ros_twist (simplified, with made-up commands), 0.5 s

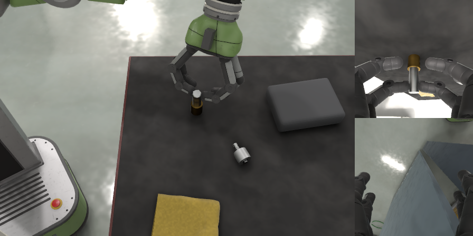R 499 -628 162, 0 0 -100, 0 100 0, 126, tips 18 -74 147, 18 74 147, -18 74 147, -18 -74 147. L 543 530 33, 27 -42 -87, 83 56 -1, 29, tips 18 22 131, 18 -23 131, -18 -13 127, -18 14 128. Camera 884 293 590, -48 27 -84, 52 86 -2

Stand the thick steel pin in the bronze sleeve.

right_twist: {linear: {x: 0.000, y: 0.001, z: 0.000}, angular: {x: 0.00, y: 0.00, z: 0.00}}
right_gripper: {position: 0.126}
right_thumb: {thumb_x: 0.000, thumb_y: 0.000, thumb_z: 0.000}
right_index: {index_x: 0.000, index_y: 0.000, index_z: 0.000}
right_middle: {middle_x: 0.000, middle_y: 0.000, middle_z: 0.000}
right_ring: {ring_x: 0.000, ring_y: 0.000, ring_z: 0.000}
left_twist: {linear: {x: -0.001, y: 0.003, z: -0.002}, angular: {x: -0.17, y: -0.12, z: 0.00}}
left_gripper: {position: 0.029}
left_thumb: {thumb_x: 0.000, thumb_y: 0.000, thumb_z: 0.000}
left_index: {index_x: 0.000, index_y: 0.000, index_z: 0.000}
left_middle: {middle_x: 0.000, middle_y: 0.000, middle_z: 0.000}
left_ring: {ring_x: 0.000, ring_y: 0.000, ring_z: 0.000}
